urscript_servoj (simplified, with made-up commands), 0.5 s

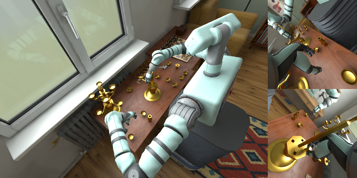R joints 66 40 -52 116 -131 79 151, 429 15 150, 7 1 -100, 7 100 2, 7, tips 13 27 104, 20 47 105, 6 47 104. L joints -2 85 3 120 138 -80 -47, 342 334 122, -1 0 -100, 1 100 0, 48, tips 12 -9 104, 20 -70 105, 6 -69 105. Torso joints 198. Base. Camera 37 536 909, 46 -41 -79, -76 -64 -11
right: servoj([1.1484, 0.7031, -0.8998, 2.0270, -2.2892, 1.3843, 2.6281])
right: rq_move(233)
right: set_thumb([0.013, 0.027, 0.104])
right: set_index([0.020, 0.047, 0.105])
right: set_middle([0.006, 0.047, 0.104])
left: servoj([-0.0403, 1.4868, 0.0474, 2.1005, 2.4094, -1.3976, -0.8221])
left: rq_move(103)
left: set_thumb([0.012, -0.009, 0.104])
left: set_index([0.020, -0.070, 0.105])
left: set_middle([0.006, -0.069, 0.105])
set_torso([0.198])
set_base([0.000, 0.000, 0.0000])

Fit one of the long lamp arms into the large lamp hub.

right: servoj([1.1159, 0.6964, -0.9171, 2.0199, -2.3144, 1.3549, 2.6193])
right: rq_move(255)
right: set_thumb([0.015, 0.046, 0.097])
right: set_index([0.018, 0.038, 0.101])
right: set_middle([0.004, 0.038, 0.100])
left: rq_move(104)
left: set_index([0.020, -0.069, 0.105])
set_base([0.000, 0.000, -0.0003])
